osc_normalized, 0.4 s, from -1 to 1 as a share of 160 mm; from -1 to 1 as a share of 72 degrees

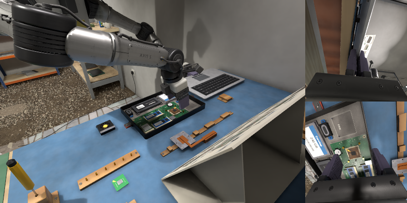R 592 -141 70, 16 18 -97, 68 -73 -2, 71. L 639 231 12, 75 -66 0, 0 0 100, 5. Base. Camera 659 -672 406, -26 80 -54, 96 26 -7

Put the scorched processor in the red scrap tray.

[-0.019, 0.059, -0.115, -0.002, -0.016, 0.047, -0.50, 0.000, 0.000, 0.000, 0.000, 0.000, 0.000, 1.00, 0.000, 0.000, 0.000]
